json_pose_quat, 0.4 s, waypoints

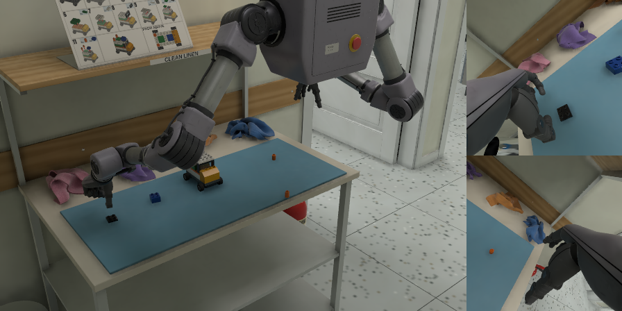R 330 -310 238, 0 0 -100, 100 0 0, 96, tips 15 -12 123, 26 105 124, 5 106 125, -16 106 122, -40 102 103. L 376 528 79, 3 -1 -100, -100 5 -3, 27, tips 15 -18 109, 23 -75 110, 5 -44 74, -11 -40 66, -27 -38 59. Base. Camera -996 1033 935, 72 -53 -44, -60 -80 -1
{"right": {"position": [0.330, -0.310, 0.238], "rotation": [0.001, -0.707, -0.708, 0.002], "gripper": 0.096, "thumb": [0.015, -0.012, 0.123], "index": [0.026, 0.105, 0.124], "middle": [0.005, 0.106, 0.125], "ring": [-0.016, 0.106, 0.122], "little": [-0.040, 0.102, 0.103]}, "left": {"position": [0.376, 0.528, 0.079], "rotation": [0.009, -0.689, 0.724, -0.012], "gripper": 0.027, "thumb": [0.015, -0.018, 0.109], "index": [0.023, -0.075, 0.110], "middle": [0.005, -0.044, 0.074], "ring": [-0.011, -0.040, 0.066], "little": [-0.027, -0.038, 0.059]}, "base": [0.000, 0.000, 0.000]}

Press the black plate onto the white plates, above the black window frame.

{"left": {"position": [0.374, 0.539, 0.063], "rotation": [0.009, -0.705, 0.709, -0.012], "gripper": 0.026, "little": [-0.027, -0.038, 0.060]}}
